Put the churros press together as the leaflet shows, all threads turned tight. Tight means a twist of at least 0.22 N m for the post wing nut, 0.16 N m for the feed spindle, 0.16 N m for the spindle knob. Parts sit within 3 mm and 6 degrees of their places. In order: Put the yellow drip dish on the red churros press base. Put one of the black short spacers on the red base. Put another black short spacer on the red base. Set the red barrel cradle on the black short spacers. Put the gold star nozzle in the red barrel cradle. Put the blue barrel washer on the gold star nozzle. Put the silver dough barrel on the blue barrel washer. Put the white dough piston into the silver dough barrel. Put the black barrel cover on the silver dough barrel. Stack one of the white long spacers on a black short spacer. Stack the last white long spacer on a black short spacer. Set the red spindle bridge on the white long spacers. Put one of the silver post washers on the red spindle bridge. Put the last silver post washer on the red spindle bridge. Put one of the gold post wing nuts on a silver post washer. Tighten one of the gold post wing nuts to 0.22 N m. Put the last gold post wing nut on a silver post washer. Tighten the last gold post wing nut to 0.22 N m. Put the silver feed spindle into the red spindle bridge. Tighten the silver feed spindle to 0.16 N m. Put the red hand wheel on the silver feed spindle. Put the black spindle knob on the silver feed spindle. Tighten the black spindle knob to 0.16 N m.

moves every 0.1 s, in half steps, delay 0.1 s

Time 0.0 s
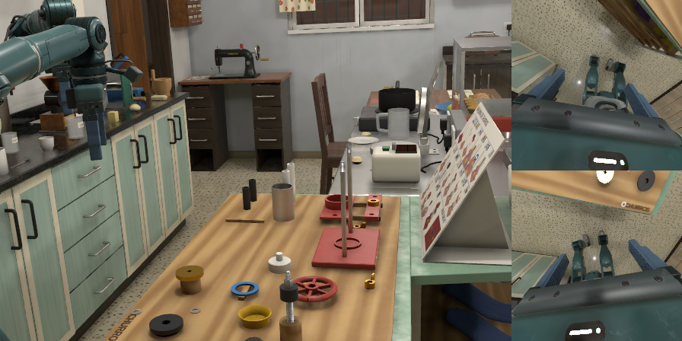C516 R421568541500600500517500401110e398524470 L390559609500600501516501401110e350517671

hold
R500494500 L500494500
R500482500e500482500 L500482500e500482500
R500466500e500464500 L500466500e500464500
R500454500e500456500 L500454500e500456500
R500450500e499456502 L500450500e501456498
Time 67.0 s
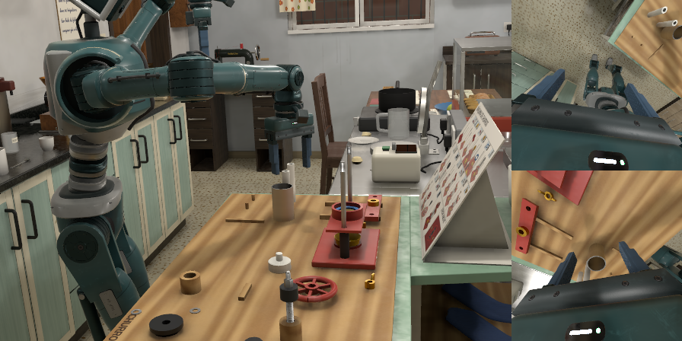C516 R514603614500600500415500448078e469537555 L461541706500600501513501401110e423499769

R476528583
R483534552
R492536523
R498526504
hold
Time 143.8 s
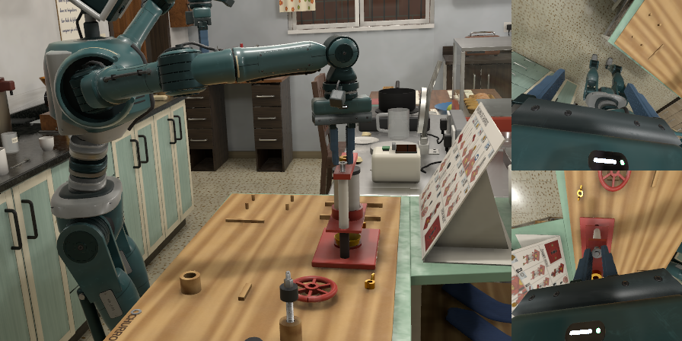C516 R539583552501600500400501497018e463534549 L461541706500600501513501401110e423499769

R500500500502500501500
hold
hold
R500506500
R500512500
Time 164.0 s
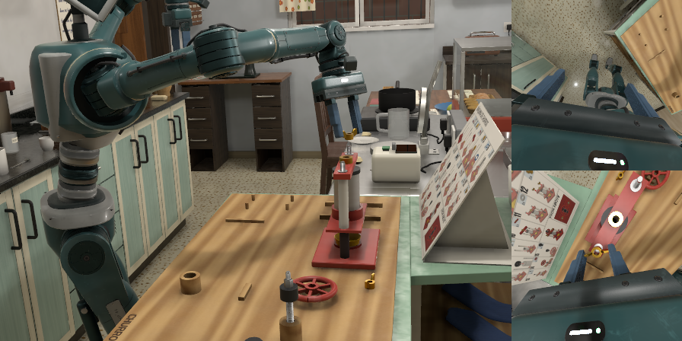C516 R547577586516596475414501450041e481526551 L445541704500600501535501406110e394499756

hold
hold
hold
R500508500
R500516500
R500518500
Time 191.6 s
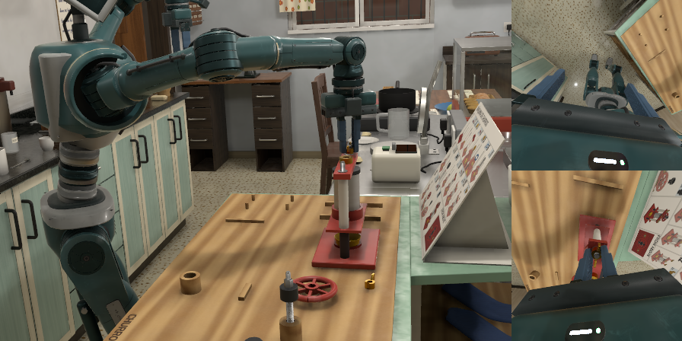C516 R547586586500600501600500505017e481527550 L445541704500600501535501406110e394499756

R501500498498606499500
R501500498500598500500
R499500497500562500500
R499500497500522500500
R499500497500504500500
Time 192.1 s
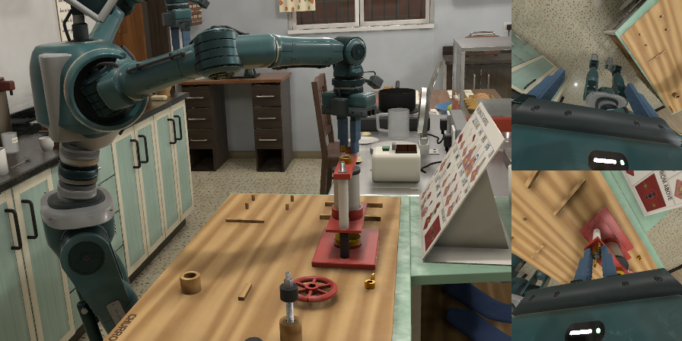C516 R547586586500600500575500434017e481526550 L445541704500600501535501406110e394499756

hold
R499500497500500500531
hold
R500500500
hold
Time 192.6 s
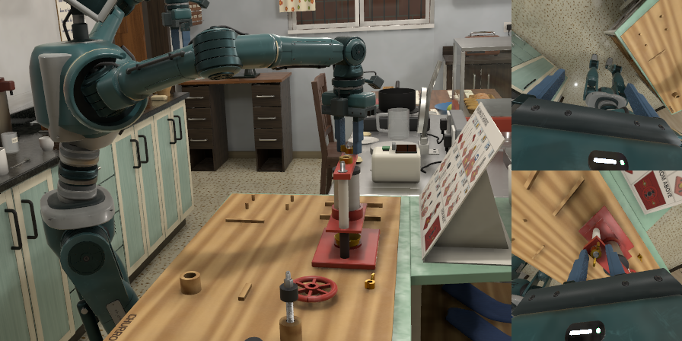C516 R547586585500600500575500433041e481526550 L445541703500600501535501406110e394499756

hold
hold
R500500500500492500500
R500500500500456500500
R500500500500416500500e502500501
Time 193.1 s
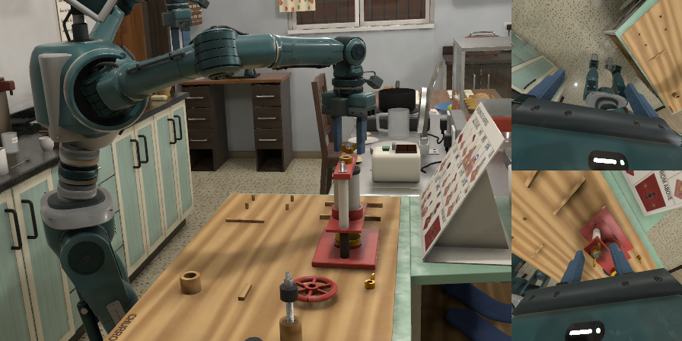C516 R547586586500600500583500445048e481526550 L445541704500600501535501406110e394499756

R500500500500396500500
R500500500500392500500
R500502500500394500500
R500500500500394500500
R500500500500394500500
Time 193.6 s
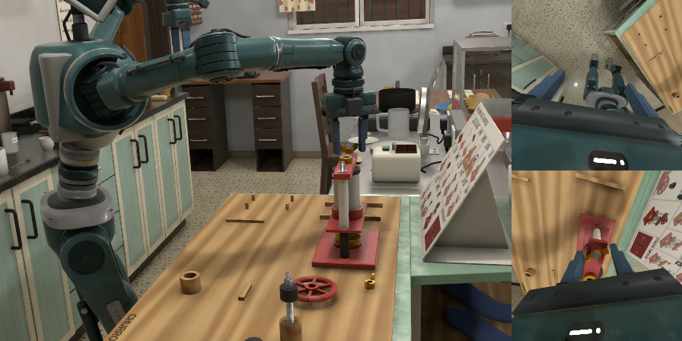C516 R547586586500600500592500540048e481528549 L445541704500600501535501406110e394499756

R500500500500394500500e498498499
R500500500500394500500
R500498500500394500500
R500500500500394500500
R500502500500394500500
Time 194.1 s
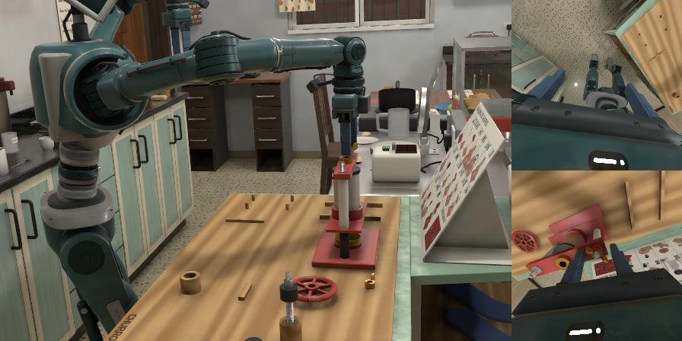C516 R547586586500600500526500597048e481529549 L445541704500600501535501406110e394499756

R500500500500394500500
R500500500500394500500
R500500500500394500500e498498499
R500500500500394500500
R500500500500394500500
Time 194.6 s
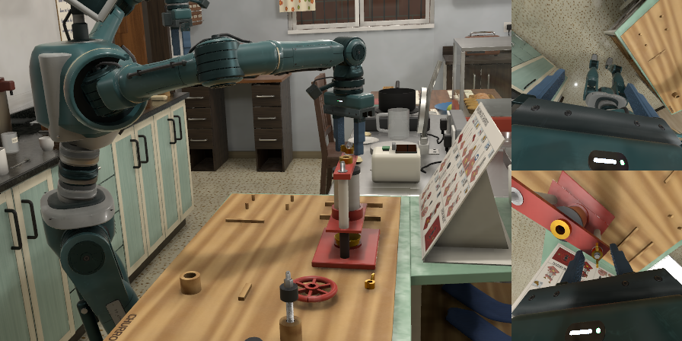C516 R547586586500600500426500567048e481530549 L445541704500600501535501406110e394499756

R500502500500392500500
R500500500500392500500
R500500500500394500500
R500500500500394500500
R500500500500392500500e500498500
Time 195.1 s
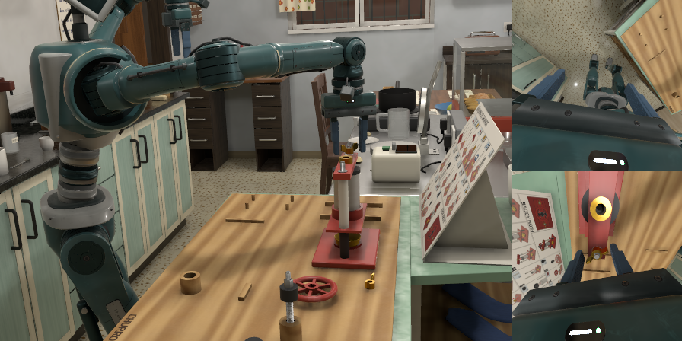C516 R547586586500600500404501473048e481532548 L445541704500600501535501406110e394499756

R500500500500394500500
R500498500500394500500
R500500500500394500500
R500500500500394500500
R500500500500394500500
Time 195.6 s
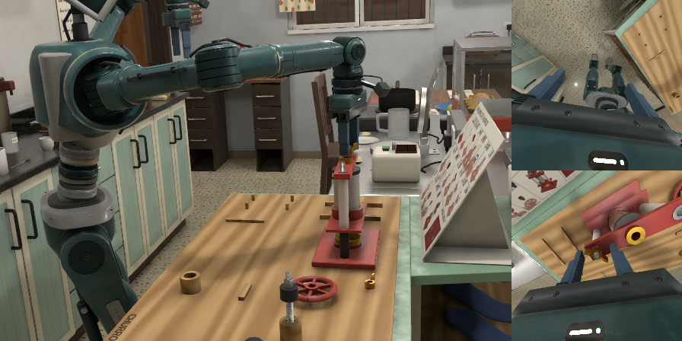C516 R547586586500600501471501404048e481533548 L445541704500600501535501406110e394499756

R500500500498402499500e503496503
R500500500498438499500
hold
R500500500
R500502500499500502461
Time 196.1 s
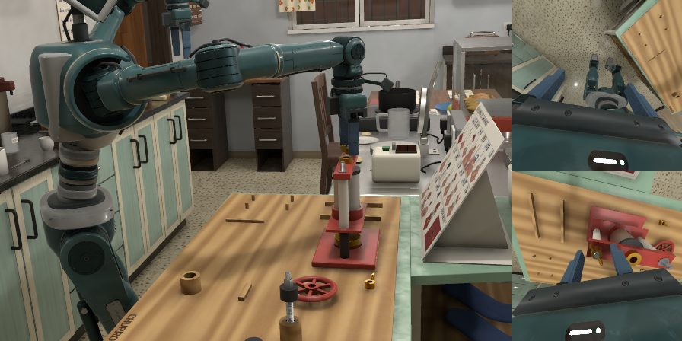C516 R547586586501600500518500402048e481533548 L445541704500600501535501406110e394499756

hold
R500500500500500500500
hold
hold
hold
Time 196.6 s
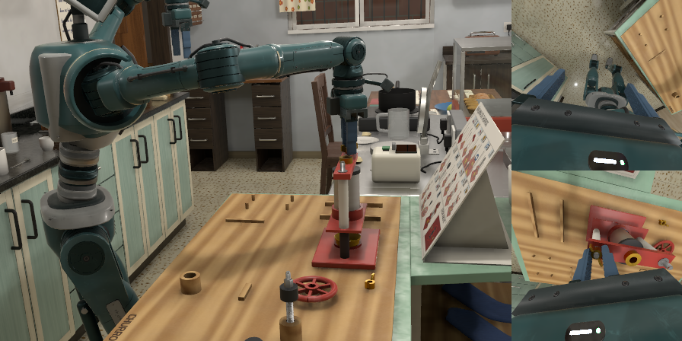C516 R547586586500600500518500402018e481533548 L445541704500600501535501406110e394499756

hold
hold
R501500498500508500500
R501500498500546500500
R501500498500586500500
R500500500500606500500
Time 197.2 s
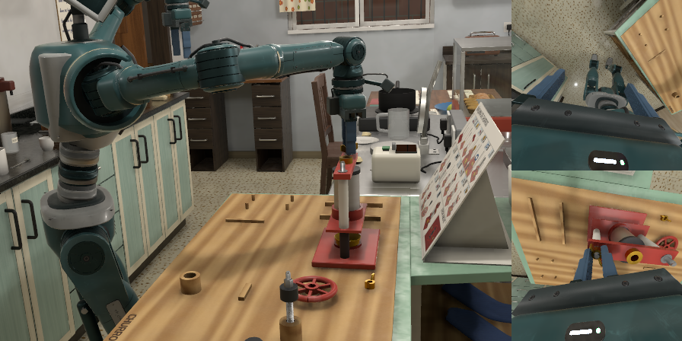C516 R547586586500600500495500400017e481533548 L445541704500600501535501406110e394499756

R500500500500610500500
R500500500500610500500
R500500500500608500500e496494498
R500500500500610500500
R500500500500610500500
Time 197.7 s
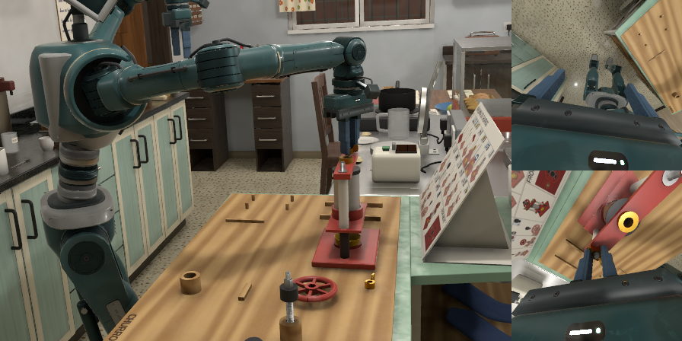C516 R547586586500600500412500453017e481532548 L445541704500600501535501406110e394499756

R500500500500608500500e499492502
R500500500500610500500
R500500500500610500500
R500500500500610500500
R500500500500608500500
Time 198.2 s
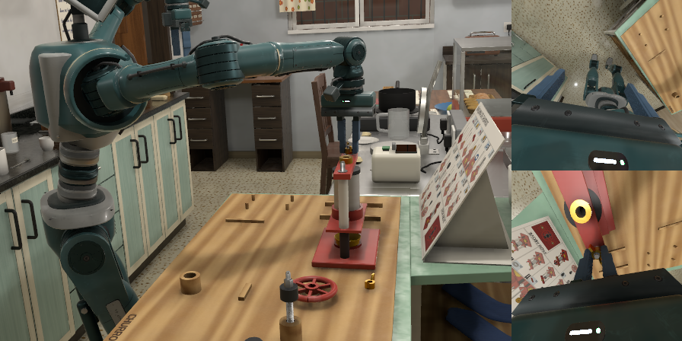C516 R547586586500600501414500551017e481531548 L445541704500600501535501406110e394499756

R500500500500608500500e499490502
R501500498500610500500
R501500498500610500500
R501500498500610500500
R501500498500610500500
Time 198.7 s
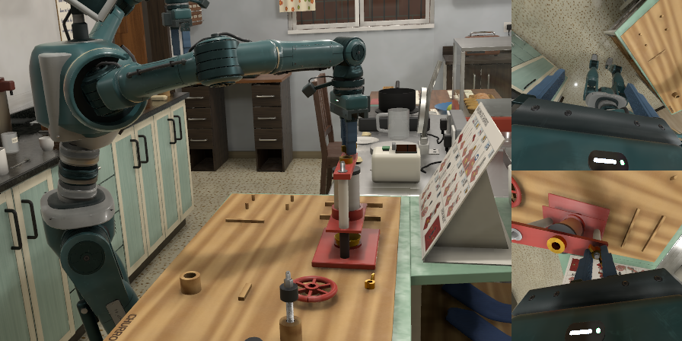C516 R547586586500600501499499600017e481530549 L445541704500600501535501406110e394499756

R501500498500608500500e500488504
R501500498500610500500
R501500498500610500500
R501500498500608500500
R501500498500608500500
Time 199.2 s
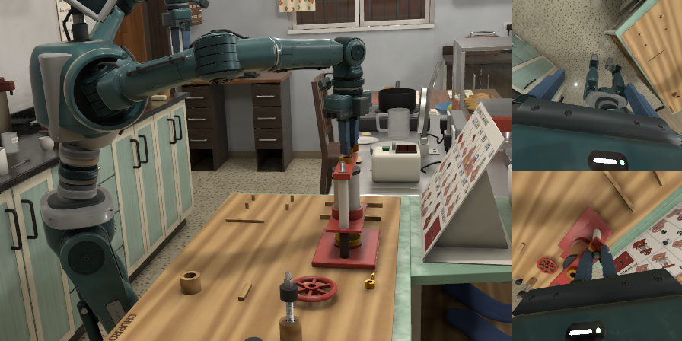C516 R547586586500600501585499553017e481528549 L445541704500600501535501406110e394499756

R501500498500602500500
R501500498500566500500
hold
hold
hold
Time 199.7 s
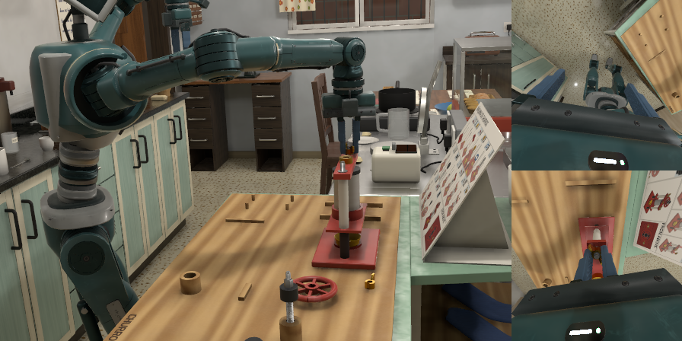C516 R547586586500600501600500496017e481527549 L445541704500600501535501406110e394499756

R501500498500500500531
hold
hold
hold
hold
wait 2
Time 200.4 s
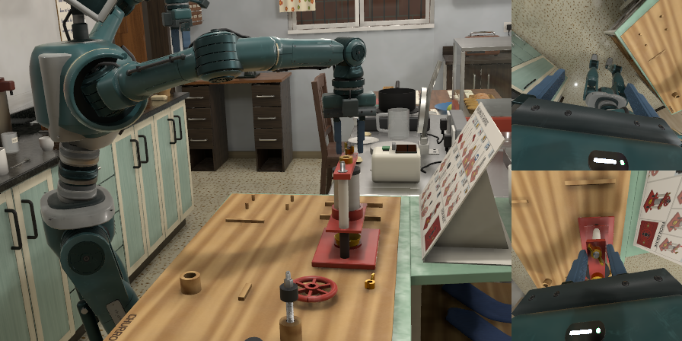C516 R547586586500600501600500496044e481527549 L445541704500600501535501406110e394499756

hold
R500500500500474500500
R500500500498430499500
R500500500498400499500e500500500
R499500502500392500500
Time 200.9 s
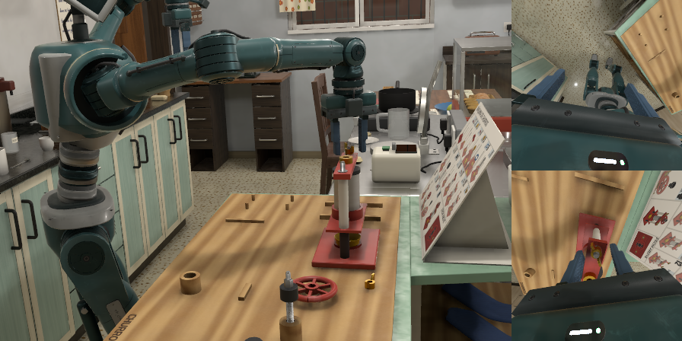C516 R547586586501600500592499540048e481528549 L445541704500600501535501406110e394499756

R499500502500392500500
R500500500500390500500
R501500498500390500500
R501500498500390500500e502500501
R500500500500390500500
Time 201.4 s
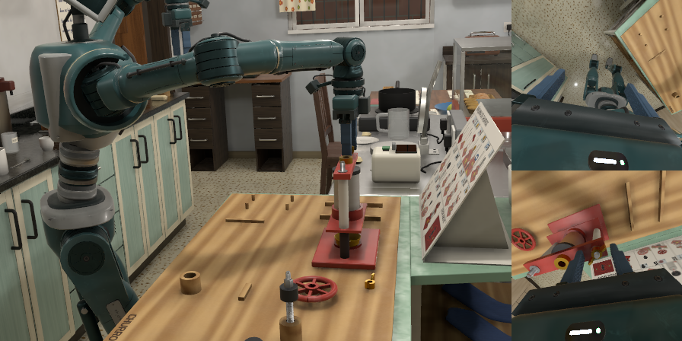C516 R547586586501600501523499597048e481530549 L445541704500600501535501406110e394499756

R499500502500390500500
R498502499498390499500
R500500500500390500500
R500500500500390500500
R500500500500390500500e502500501
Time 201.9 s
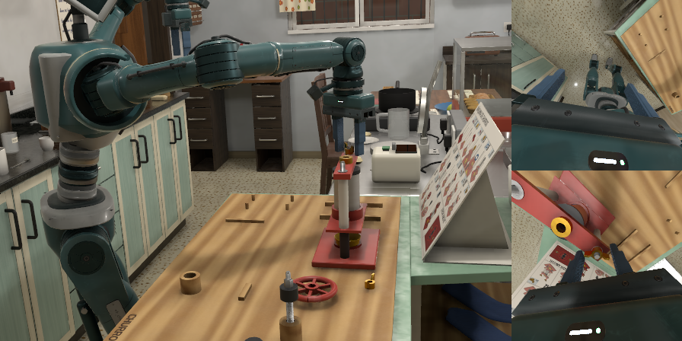C516 R547586586501600501421500561048e481531548 L445541704500600501535501406110e394499756

R500500500500390500500
R500500500500390500500
R500500500500390500500
R500500500498390499500
R500500500498414499500
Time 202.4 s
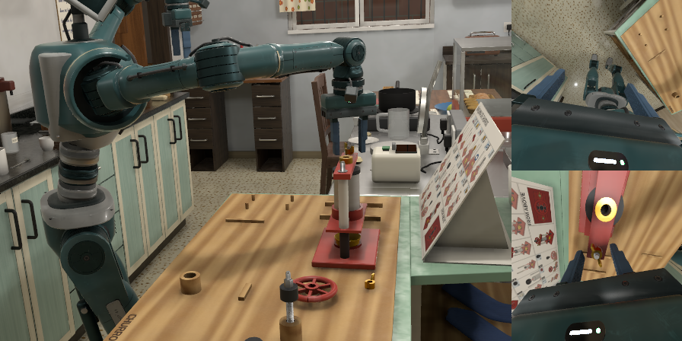C516 R547586586501600500407501463048e481532548 L445541704500600501535501406110e394499756

R500500500500460500500
hold
hold
R500500500499500502461
hold
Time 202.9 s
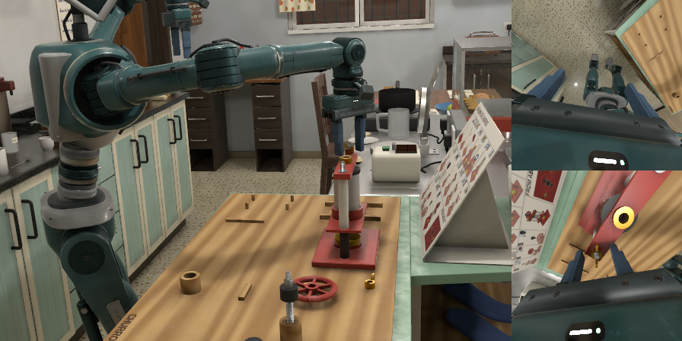C516 R547586586500600500415500447046e481533548 L445541704500600501535501406110e394499756

R500500500500500500500
hold
R500500500
hold
hold
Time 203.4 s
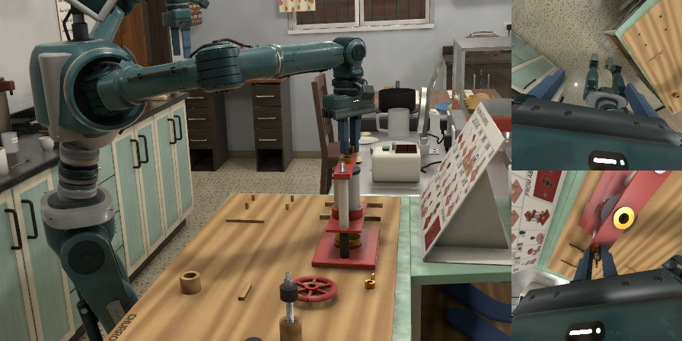C516 R547586586500600500415501447017e481533548 L445541704500600501535501406110e394499756

hold
R500500500500520500500e499492502
R500500500500558500500
R500500500500584500500
R500500500500590500500
R500500500500590500500
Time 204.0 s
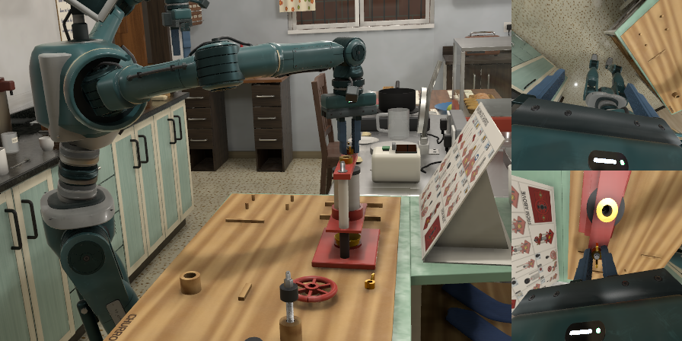C516 R547586586500600500400500497017e481532548 L445541704500600501535501406110e394499756

R500500500500592500500
R500500500500572500500e499492502
R502500501500534500500
hold
hold
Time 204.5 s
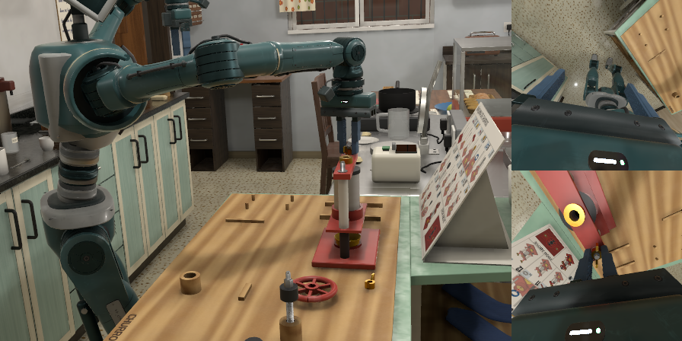C516 R547586586500600500411500546017e481531549 L445541704500600501535501406110e394499756

R502500501500540500500
R502500501501580498500
R502500501501594498500
R502500501500594500500
R502500501500596500500
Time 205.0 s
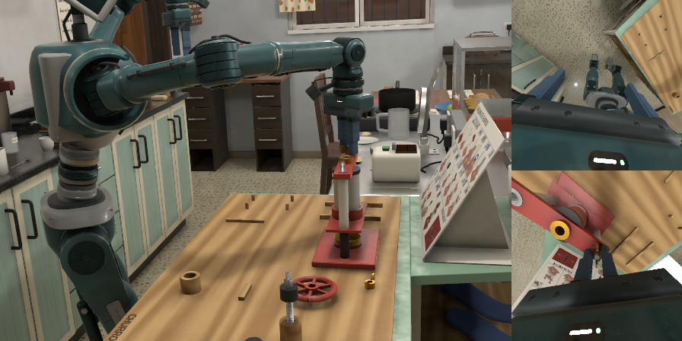C516 R546586586500600500456500590017e481531549 L445541704500600501535501406110e394499756

R503500499501596498500e499488502
R501500498500596500500
R500500500500594500500
R500500500500584500500
R500500500500572500500
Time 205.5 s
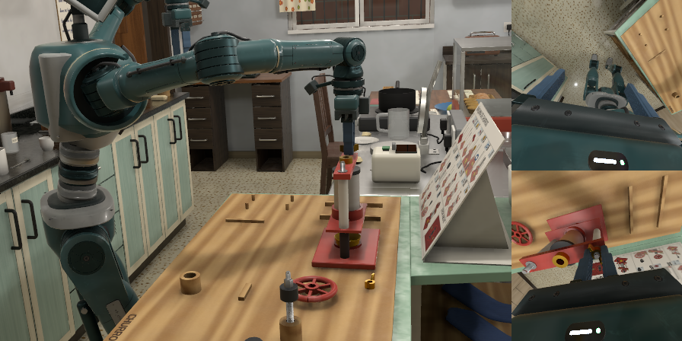C516 R547586586501600500538499593017e481529549 L445541704500600501535501406110e394499756

R500500500500570500500
R501500498500566500500
R501500498500544500500
hold
hold
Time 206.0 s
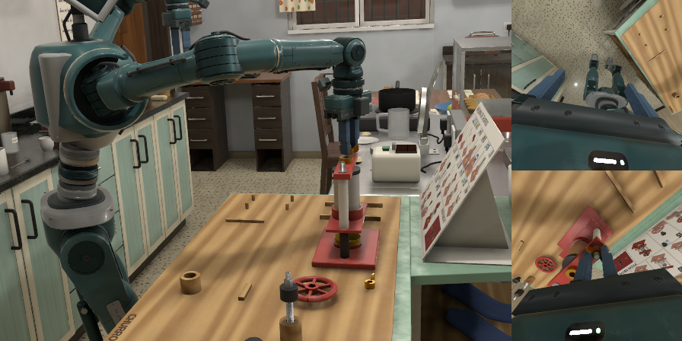C516 R547586586500600500571500570018e481529549 L445541704500600501535501406110e394499756

R501500498500508500517
hold
hold
hold
R499500502
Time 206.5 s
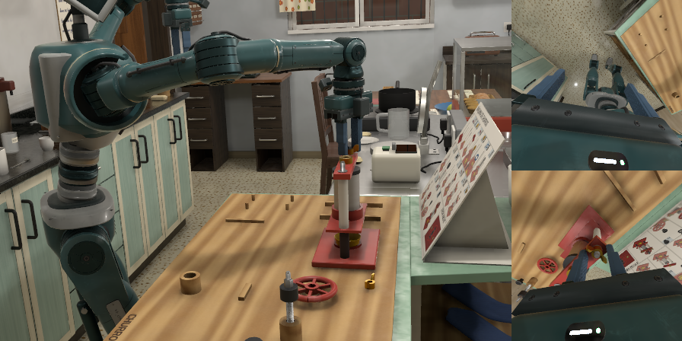C516 R547586585500600500574500568035e481529549 L445541704500600501535501406110e394499756

hold
hold
hold
R500476500
R500452500500498500500
R501440498500486500500
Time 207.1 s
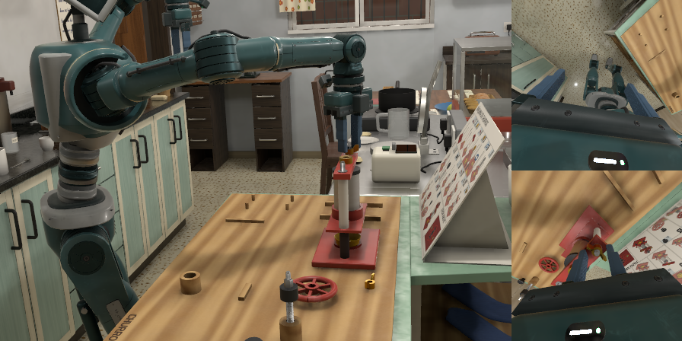C516 R547581586500600500573499568035e481527549 L445541704500600501535501406110e394499756

R500444489500474500507
R499464458500460500500
R498490422500448500500e479502469
R498506403500444500500e475508463
R499510399500442500500
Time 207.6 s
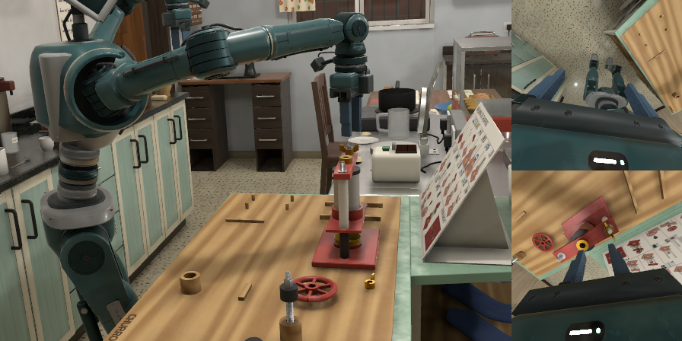C516 R547574571501600501542499591042e477526544 L445541704500600501535501406110e394499756

R497512398500442500500
R498512401498442499500
R498514401498442499500
R497516400499440502500
R497528404499436502500
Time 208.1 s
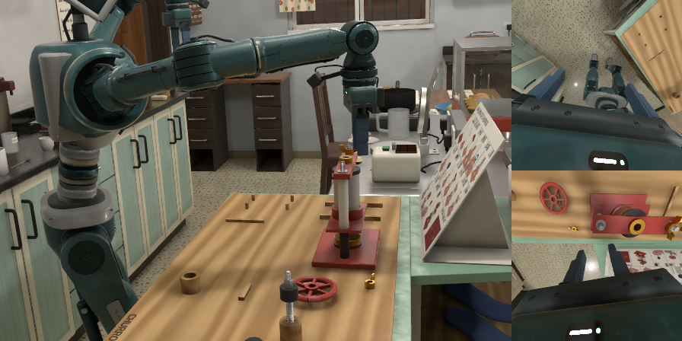C516 R547578543500600501488499599042e472531537 L445541704500600501535501406110e394499756

R498542411498432499500
R500560428498430499500
R499576443500428500500
R501590463500430500500
R500598480500434500500
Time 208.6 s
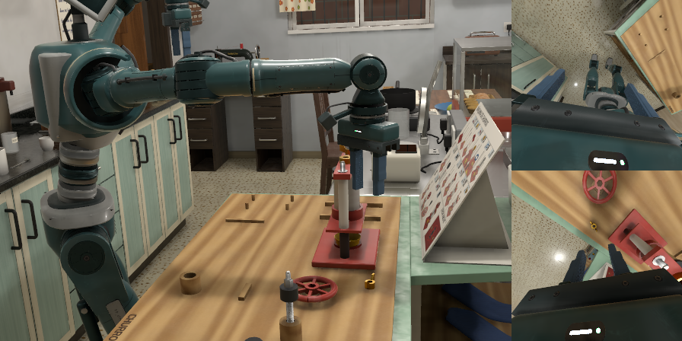C516 R547596526500600501430499571042e473538536 L445541704500600501535501406110e394499756

R499600493498438499500
R501600498501442498500
R500592500501448498500
R500584500500452500500
R502562501500464500500
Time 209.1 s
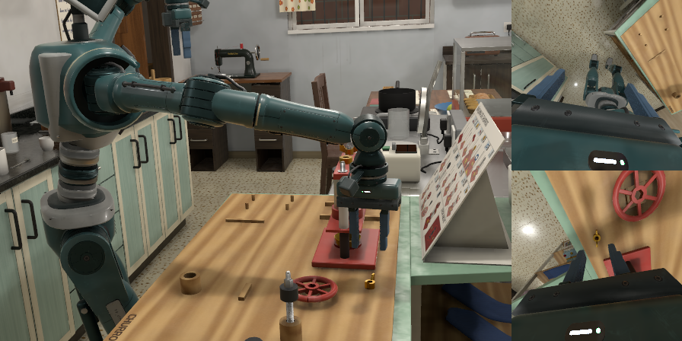C516 R547622525500600501404500527042e475549538 L445541704500600501535501406110e394499756

R502538501500478500500
R500518500500488500500
hold
R500500500
hold
hold
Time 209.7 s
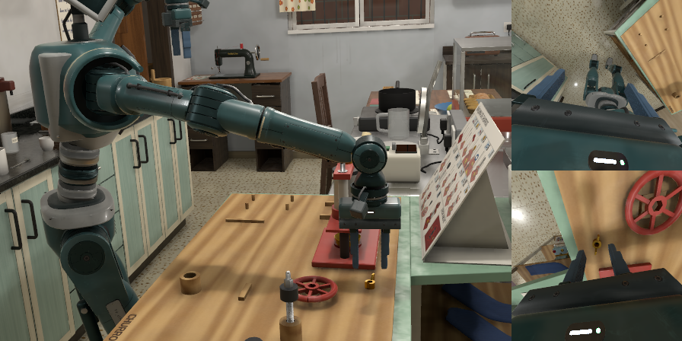C516 R547627525500600501401500516042e477551540 L445541704500600501535501406110e394499756

hold
R500516500
R500532500499500497500e506510505
R499538502e507510508
R499536502e507516510
R500530500
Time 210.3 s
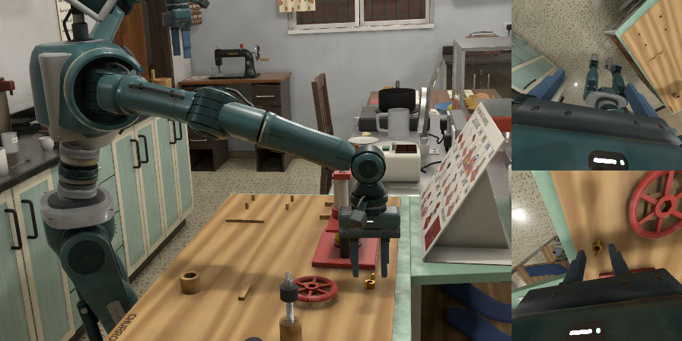C516 R547633525501600500401501516042e478554542 L445541704500600501535501406110e394499756

R500520500
R500508500
R500504500
hold
R500500500500500500467
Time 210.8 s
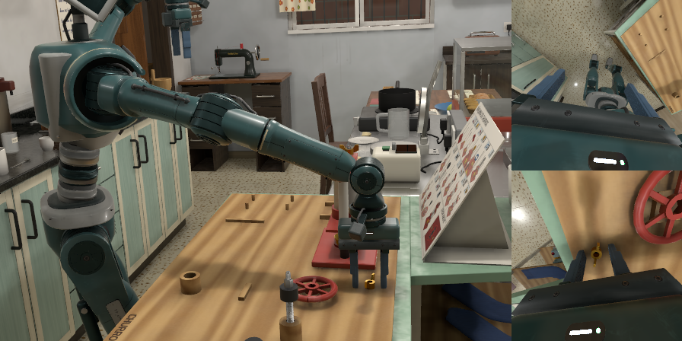C516 R547637525501600500401501516042e478556543 L445541704500600501535501406110e394499756

hold
hold
hold
hold
hold
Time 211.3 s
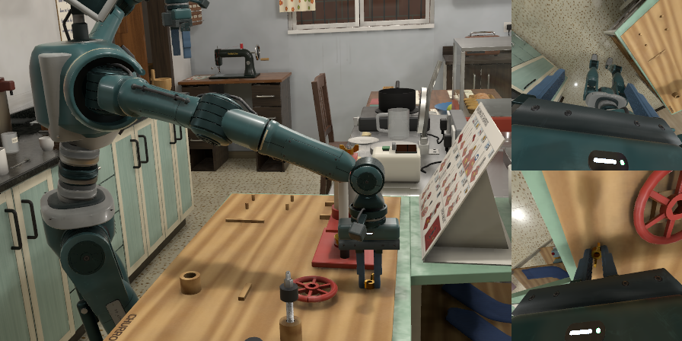C516 R547637525501600500401501516017e478556543 L445541704500600501535501406110e394499756

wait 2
R500476500
R502448501
R500422500
R499408502
R504406511501492503500
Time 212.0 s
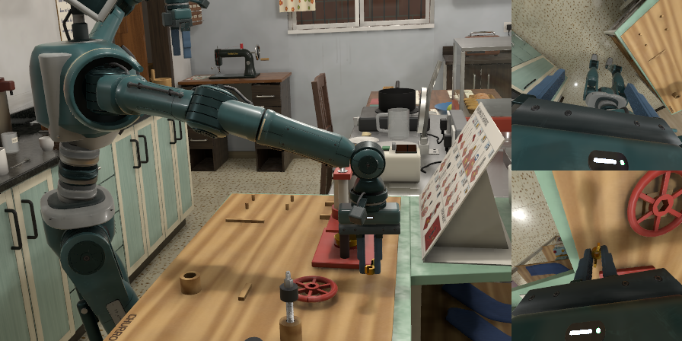C516 R547624525502600500401502516017e475548538 L445541704500600501535501406110e394499756

R509412519501480503500
R517418536500460500500
R521420547500440500500
R520422553499428502500
R517422556499426502500
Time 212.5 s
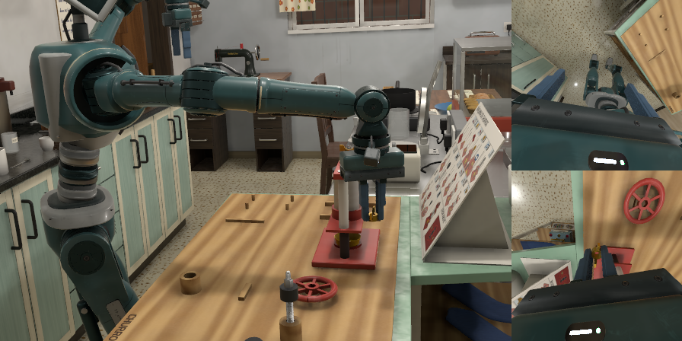C516 R551601533501600500402501480017e476540539 L445541704500600501535501406110e394499756

R503420556500424500500e498462505
R488420552500424500500
R470422543500426500500
R460424541500426500500
R457440533499428502500
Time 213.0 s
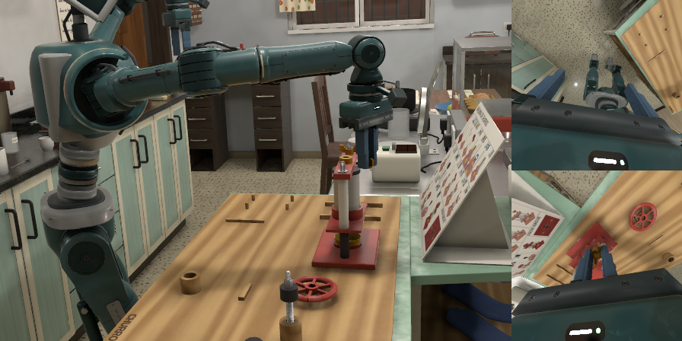C516 R547579547501600500440501420017e471532536 L445541704499600501535501406110e394499756

R459462528499428502500
R469498521502432501500
R481526513502438501500
R493536506501454503500
R498530504502472501500
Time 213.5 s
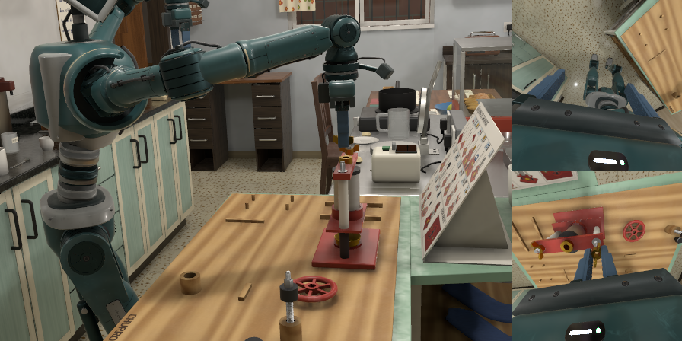C516 R539576553501600500498501400017e467534532 L445541704500600501535501406110e394499756

R499516502500488500500
R498506499500496500500
R500500500
hold
hold
